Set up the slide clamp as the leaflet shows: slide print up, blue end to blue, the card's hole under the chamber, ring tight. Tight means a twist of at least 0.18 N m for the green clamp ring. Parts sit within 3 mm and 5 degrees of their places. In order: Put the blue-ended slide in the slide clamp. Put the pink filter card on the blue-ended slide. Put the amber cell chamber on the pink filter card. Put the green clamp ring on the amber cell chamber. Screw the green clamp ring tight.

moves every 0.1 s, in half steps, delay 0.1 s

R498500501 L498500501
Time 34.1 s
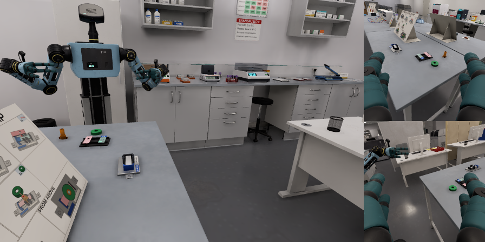C519 R311525537599506490489513401112t519434631i519566631m481566631r481434631e265560608 L448533564464511407407493535112t519566631i519434631m481434631r481566631e433561674

B501502500
B503506500
B507512500
B511518501
B514524501
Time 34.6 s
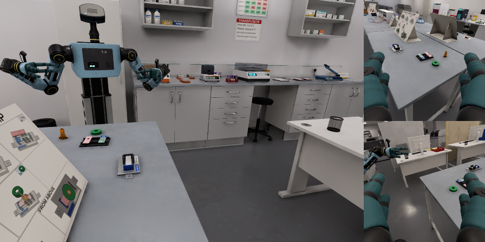C519 R314525537599506490489513401112t519434631i519566631m481566631r481434631e268560608 L451533564464512407407493535112t519566631i519434631m481434631r481566631e436561674

B517530501
R504498502 L504500502 B521536501
B524541502
B527546502
B529550502
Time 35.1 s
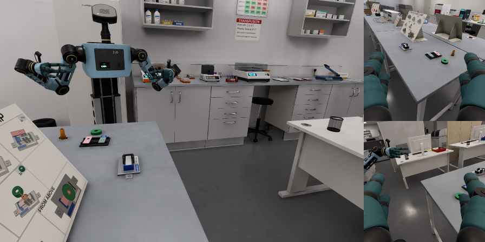C519 R332525538599506490489513401112t519434631i519566631m481566631r481434631e287560609 L469533565465511407407493535112t519566631i519434631m481434631r481566631e454561675

B531554502
B533557502
B535560502
B537563502
B538565503
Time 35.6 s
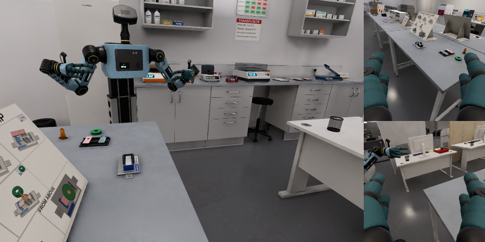C519 R366525540599506491490513401112t519434631i519566631m481566631r481434631e319560610 L502533568465511407406493534112t519566631i519434631m481434631r481566631e486561678

B538566503
B538566503
B539567502
B538566502
B537565502
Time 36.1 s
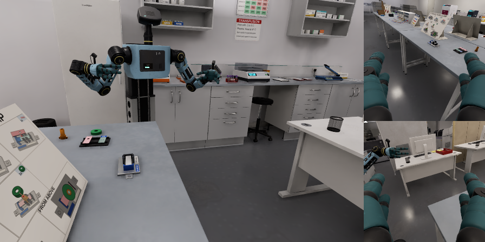C519 R410525543599506492491513401112t519434631i519566631m481566631r481434631e359560613 L546533573466511407406493533112t519566631i519434631m481434631r481566631e525561682

B536563503
B536560503
B534557502
B532554502
B529551502
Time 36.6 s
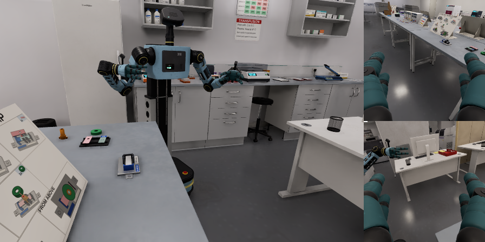C519 R447525546600507493492513401112t519434631i519566631m481566631r481434631e396560615 L583533577467511406406493532112t519566631i519434631m481434631r481566631e562561686

B526546502
B524541501
B521536501
B518530501
B514524501
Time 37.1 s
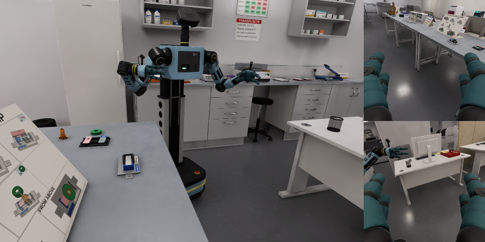C519 R471525548600507493492513401112t519434631i519566631m481566631r481434631e422560617 L607533580467511406406493532112t519566631i519434631m481434631r481566631e588561689

B511519501
B507513501
B504506500
B503502498
B506502494
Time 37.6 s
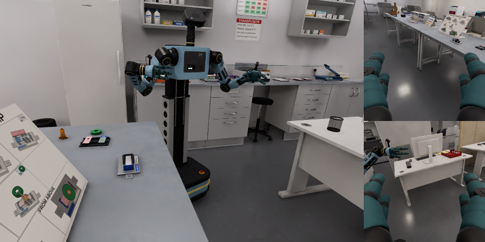C519 R482525549600507494493513401112t519434631i519566631m481566631r481434631e432560618 L617533581468511406405493532112t519566631i519434631m481434631r481566631e598561690

B511503489
B517505484
B524507479
B530509474
B535511468
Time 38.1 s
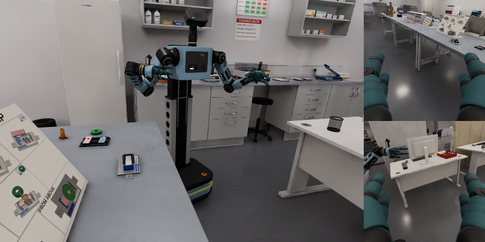C519 R482525546599506488487513402112t519434631i519566631m481566631r481434631e437560617 L619533570463511408407493537112t519566631i519434631m481434631r481566631e605561682

B539512464
B544513459
B549514455
B554515451
B558516448
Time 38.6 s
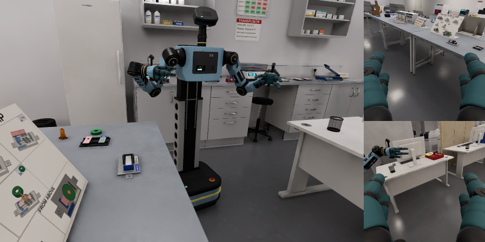C519 R485525535596506474474513404112t519434631i519566631m481566631r481434631e450560613 L625533540450511414413493550112t519566631i519434631m481434631r481566631e625561654

B561516445
B564517442
B567518440
B569519438
B571519436
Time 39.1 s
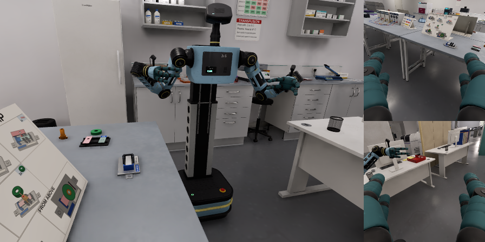C519 R488525521590506457457513411112t519434631i519566631m481566631r481434631e468560603 L625533500435511425424493564112t519566631i519434631m481434631r481566631e648561608

B572519435
B573519434
B573519434
B573519434
B573519435
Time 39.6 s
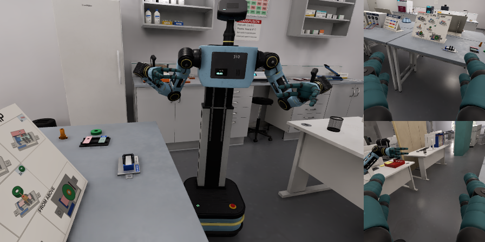C519 R486525501576507436435513425112t519434631i519566631m481566631r481434631e486560587 L614533445418511444443493582112t519566631i519434631m481434631r481566631e663561551

B571519436
B569518437
B567518439
B565517442
B561517445
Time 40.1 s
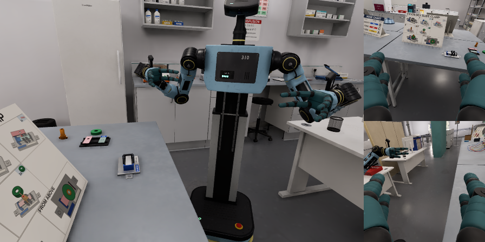C519 R480525484560507420420513441112t519434631i519566631m481566631r481434631e500560567 L593533401408511464463493592112t519566631i519434631m481434631r481566631e664561492

B558516448
B554515451
B549514455
B544513459
B540511464
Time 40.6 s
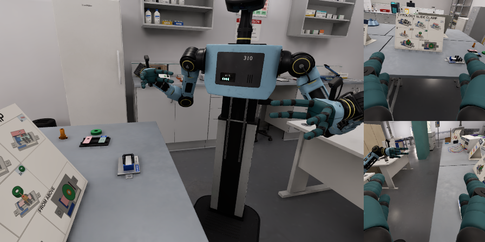C519 R474525472546507412412513455112t519434631i519566631m481566631r481434631e508560550 L572533373403511479478493597112t519566631i519434631m481434631r481566631e655561446

B535510468
B530509473
B524507478
B518505484
B512504489
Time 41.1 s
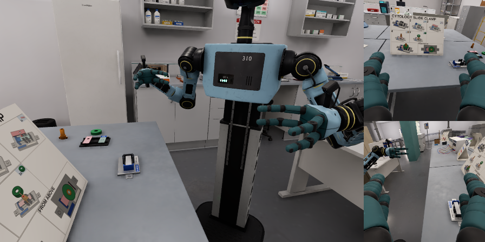C519 R468525466536507407407513465112t519434631i519566631m481566631r481434631e511560539 L555533356401511490489493599112t519566631i519434631m481434631r481566631e646561420

B506503494
hold
hold
hold
hold
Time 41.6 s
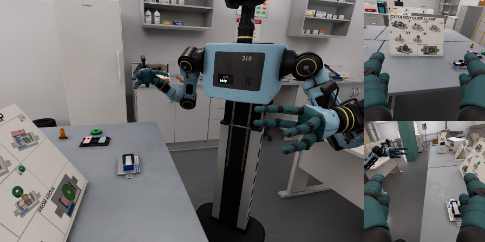C519 R468525465534506406407513467112t519434631i519566631m481566631r481434631e511560537 L552533353401511492491493599112t519566631i519434631m481434631r481566631e644561415

hold
hold
hold
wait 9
R496500498500502500500t500501500i500499500m500499500r500501500
R478502482504516502500t500512500i500488500m500488500r500512500
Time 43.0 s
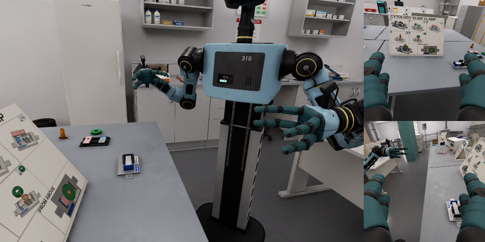C519 R468525465534506406407513467112t519434631i519566631m481566631r481434631e511560537 L551533353401511492491493599112t519566631i519434631m481434631r481566631e644561415

R454504465508530504500
R434506453512542506500t500511500i500489500m500489500r500511500
R420508452515548506500t500510499i500490499m500490499r500510499
R414510457517550505500t500511498i500490500m500490500r500511500
R409512463517552505500t500511493i500489495m500489495r500511495
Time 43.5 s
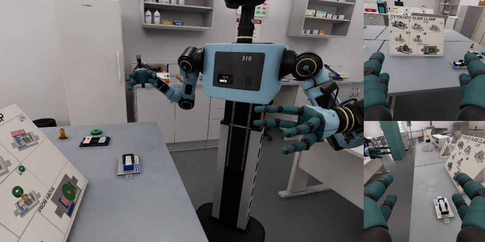C519 R458526458517513402402513485088t519448631i519552631m481552631r481448631e509560537 L551533353401511492491493599112t519566631i519434631m481434631r481566631e644561415

R407514470515552503500t500515485i500488488m500488488r500512488
R404516477515552503500t500516483i500484483m500484483r500516482
R404518483516552500500t500513486i500486484m500486484r500514484
R403520491516552500500t500506493i500489488m500489488r500511488
R403522498516552497500t500502497i500496495m500496495r500504495
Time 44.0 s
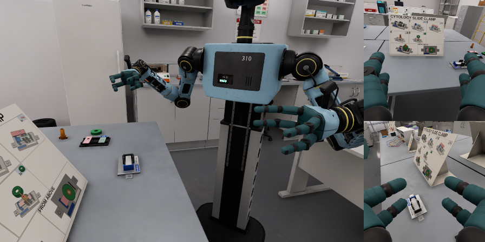C519 R439530452484524404402511519045t519471614i519532617m481532617r481468617e502558538 L551533353401511492491493599112t519566631i519434631m481434631r481566631e644561415

R403522504516552497500t500501498i500497497m500497497r500503497
R405524510515552496500t500502499i500498499m500498499r500502499
R406524514515552496500t500506497i500491496m500491496r500509496
R409526522513554494500t500502499i500497499m500497499r500503499
R412528525515554493500t500499500i500501499m500501499r500499499
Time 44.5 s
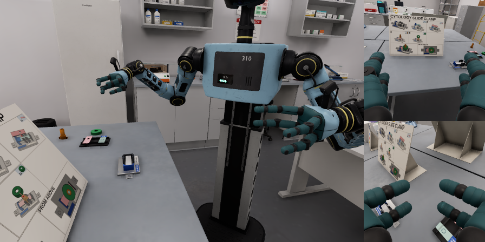C519 R421534453458534416413510548035t519475610i519526611m481526611r481474611e494556539 L551533353401511492491493599112t519566631i519434631m481434631r481566631e644561415

R417528531514554492500r500496501
R421530533514552492500
R425532537512552490500
R429532539511552488500
R434532543511552488500
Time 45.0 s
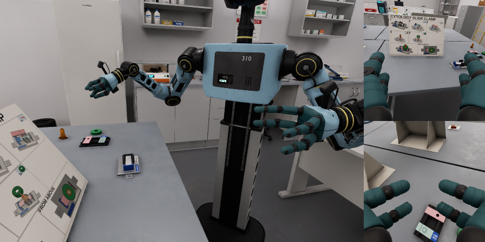C519 R404541458435544439435509575034t519475610i519525610m481525610r481475610e487556536 L551533353401511492491493599112t519566631i519434631m481434631r481566631e644561415

R441534545510552487500
R448534544510552487500
R454534545509552485500
R460534545509552485500
R465536546506552485500e460474499
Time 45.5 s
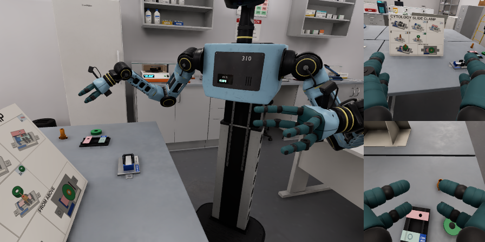C519 R390549468422555469468507594034t519475610i519525610m481525610r481474610e481556531 L551533353401511492491493599112t519566631i519434631m481434631r481566631e644561415

R471536544506550485500e449448523
R477536542503550485500e442432534
R484536541502550483500e443434525
R492536538502550483500e451446509
R498536532502550483500e455454498
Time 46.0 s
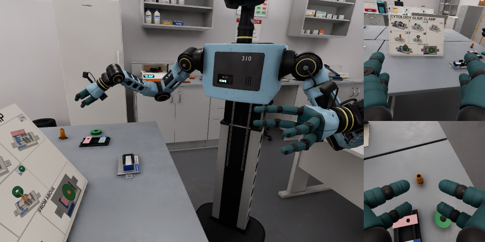C519 R384556477423564498502506600034t519475610i519525610m481525610r481474610e472547534 L551533353401511492491493599112t519566631i519434631m481434631r481566631e644561415

R503536529499550483500e455452495
R509536527497550484500e453446496
R513536523496548483500e452440495
R519536518496548483500e454438491
R524534514495548484500e453434486
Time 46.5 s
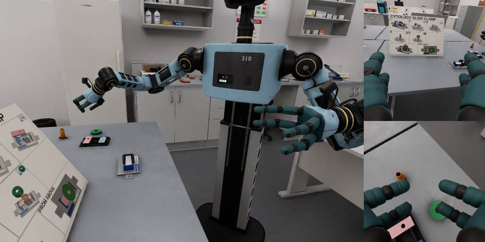C519 R385564483435572522536504593034t519475610i519525610m481525610r481474610e463538534 L551533353401511492491493599112t519566631i519434631m481434631r481566631e644561415

R529534507495550484500e455434482
R534532504493550485500e457434478
R536532497490550485500e457432473
R541532493489550486500e462432472
R542530489489550486500e472462469
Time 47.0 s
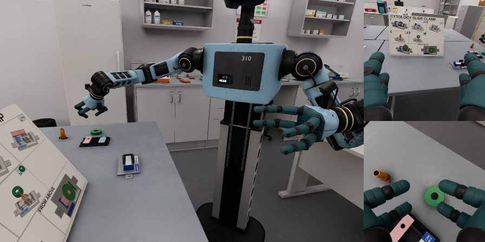C519 R390571485451579537563503578034t519475610i519525610m481525610r481474610e454525530 L551533353401511492491493599112t519566631i519434631m481434631r481566631e644561415

R547528485489550486500e484500467
R549528478486550486500e491522466
R553528470484548487500e494530467
R554528462484548490500e494528464
R554526459485548491500e494524464
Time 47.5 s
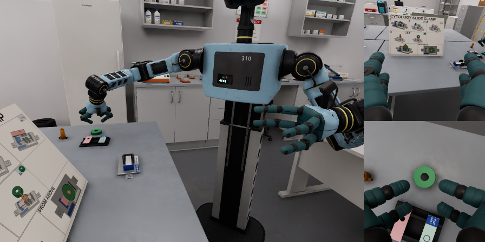C519 R400578481474586544587501549034t519475610i519525610m481525610r481474610e450523524 L551533353401512492491493599112t519566631i519434631m481434631r481566631e644561415

R553522457487544493500e495518468
R547518462487540493500e494510474
R534512472491526495500
R519506485
hold
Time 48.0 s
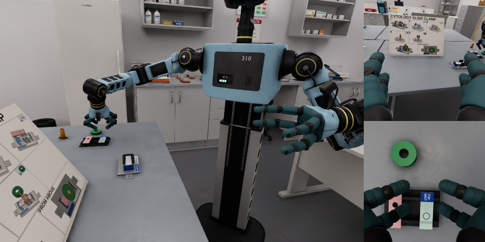C519 R410583473491591541598500522034t519475610i519525610m481525610r481474610e449526519 L551533353401511492491493599112t519566631i519434631m481434631r481566631e644561415

hold
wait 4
R504498502
hold
hold
R503498503
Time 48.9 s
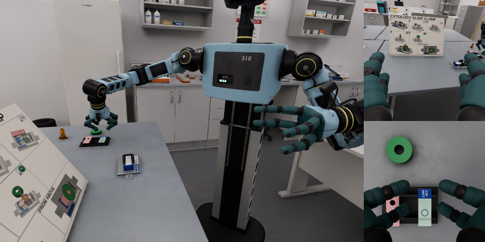C519 R410583472492591541598500520034t519475610i519525610m481525610r481474610e449526518 L551533353401511492491493599112t519566631i519434631m481434631r481566631e644561415

hold
hold
R501514502498502501500
R501530502498504501500
R503540500
R503540500
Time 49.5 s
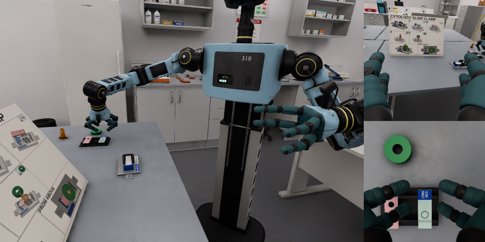C519 R410585472492591540598500519034t519475610i519525610m481525610r481474610e449527518 L551533353401511492491493599112t519566631i519434631m481434631r481566631e644561415

R503534500
R501528502t500505499i500495499m500495499r500505499
R503520503t500511499i500489499m500489499r500511499
Rt500512499i500489499m500489499
R503504500t500501500i500499500m500499500r500502499
